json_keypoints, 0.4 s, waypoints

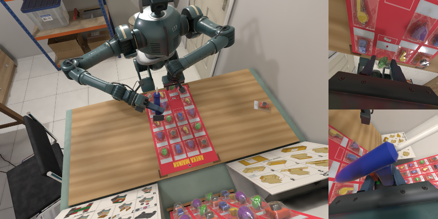R 527 -192 999, 64 71 -29, 42 -1 91, 43. L 354 -61 906, -26 3 -97, -13 -99 0, 43. Base. Camera 904 -301 1661, -49 16 -86, 39 92 -5
{"right": {"points": [450.3, -277.0, 1033.8, 513.9, -191.3, 970.5, 540.4, -192.0, 1027.8]}, "left": {"points": [384.9, -65.0, 1021.5, 349.9, -92.2, 905.7, 358.1, -30.0, 905.6]}, "base": [0.0, 0.0, 0.000]}

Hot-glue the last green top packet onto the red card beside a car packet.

{"right": {"points": [450.1, -276.9, 1034.5, 514.4, -191.3, 972.6, 539.6, -191.9, 1027.1]}, "left": {"points": [385.6, -64.2, 986.1, 351.6, -90.9, 870.2, 359.5, -30.7, 869.9]}, "base": [0.0, 0.1, 0.000]}
